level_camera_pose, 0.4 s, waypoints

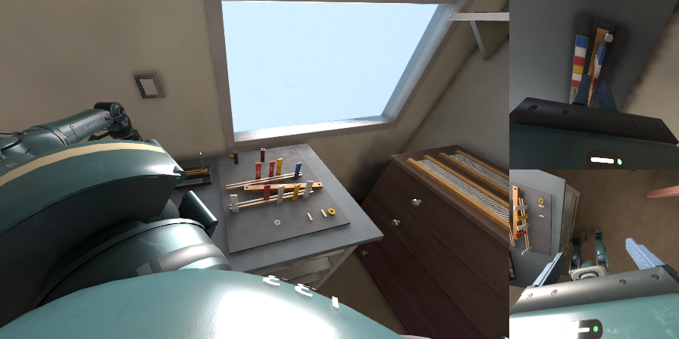R 363 78 56, 0 100 0, 68 0 -73, 110. L -451 432 513, -1 100 0, -20 0 98, 16. Base. Head 47 42. Camera 550, 0 67 74, 100 0 0
R591519264500600500568500427110 L387608378499600500480500598016 B500500500 E500500

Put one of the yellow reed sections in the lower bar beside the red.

L388606378
